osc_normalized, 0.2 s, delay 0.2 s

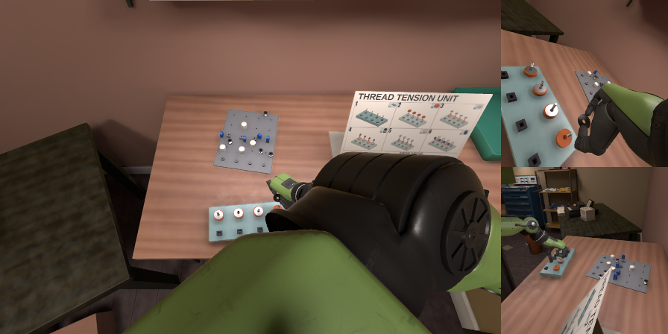R 240 -275 89, 0 0 -100, 100 -9 0, 12, tips 17 28 106, 17 65 108, 6 44 65, -10 42 57. Base. Head -40 62. Camera 99 -42 785, 36 -30 -88, -64 -77 0

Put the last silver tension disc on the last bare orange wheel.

[-0.023, 0.007, -0.016, -0.001, -0.001, 0.007, 1.00, 0.000, 0.000, 0.000, 0.000, 0.000, 0.000, 0.000, 0.000, 0.000, 0.000, 0.000, 0.000, 0.000, 0.000, 0.000, 0.000, 0.000]
